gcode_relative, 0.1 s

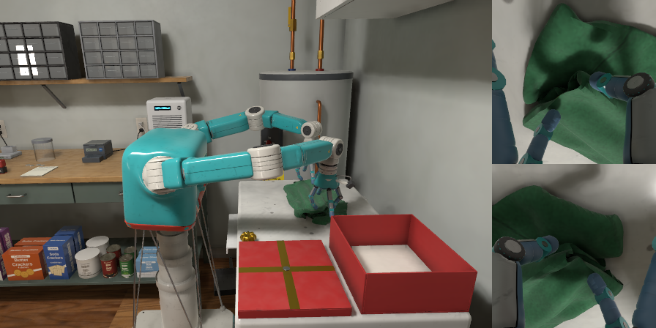R 582 -156 47, -3 0 -100, -100 -1 3, 44, tips 0 -29 123, 96 0 109, 0 29 123, -96 0 108. L 580 136 51, -3 -1 -100, 100 2 -3, 44, tips 0 29 123, 92 0 112, 0 -29 123, -96 0 109. Base. Camera 306 -1214 529, 0 96 -29, 100 -1 -2

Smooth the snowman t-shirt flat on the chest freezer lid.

T1 G91 G1 X-2.5 Y0.8 Z1.7 A0.0 B0.0 C0.0 S41.2
T1 M100 (thumb) 0.0 2.4 0.0
T1 M100 (middle) 0.0 -2.3 0.0
T2 G91 G1 X-3.1 Y-0.6 Z1.8 A0.0 B0.0 C0.0 S42.0
T2 M100 (thumb) 0.0 -1.9 0.0
T2 M100 (middle) 0.0 2.6 0.0
